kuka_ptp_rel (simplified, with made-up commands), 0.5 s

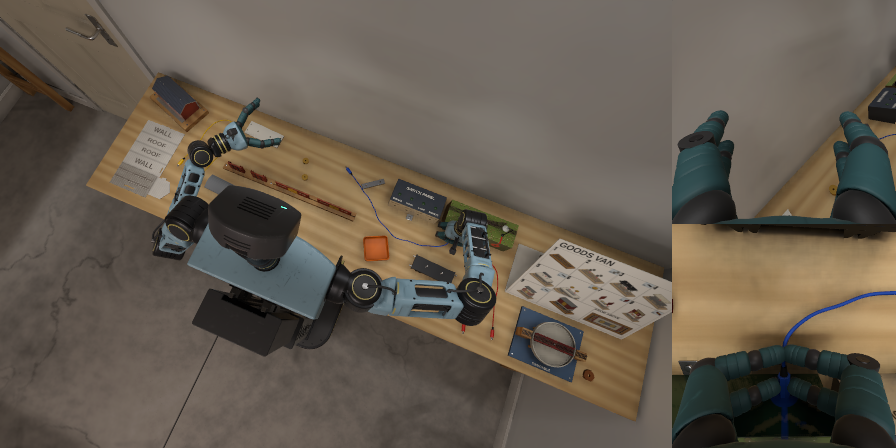R joints 83 78 -114 87 90 -60 -80, 412 -482 20, -1 0 -100, 0 100 0, 0, tips 19 -5 107, 19 6 109, -19 10 109, -19 -10 109. L joints -25 26 25 140 84 -44 31, 447 223 303, 80 -59 -7, -58 -74 -35, 112, tips 19 66 131, 19 -66 131, -19 -66 131, -19 66 131. Torso joints 789. Base. Camera -10 -197 1294, 23 9 -97, 38 -92 1

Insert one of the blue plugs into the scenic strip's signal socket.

R: PTP_REL {A1 -0.12, A2 0.15, A3 0.08, A4 0.10, A5 -0.06, A6 0.06, A7 -0.03}
R: GRIP(15.8)
R: SET_thumb({thumb_x 0.0, thumb_y -16.9, thumb_z 6.6})
R: SET_index({index_x 0.0, index_y 20.2, index_z 10.2})
R: SET_middle({middle_x 0.0, middle_y 18.2, middle_z 10.3})
R: SET_ring({ring_x 0.0, ring_y -18.4, ring_z 10.3})
L: PTP_REL {A1 -0.07, A2 -0.04, A3 0.04, A4 0.11, A5 -0.01, A6 0.00, A7 0.01}
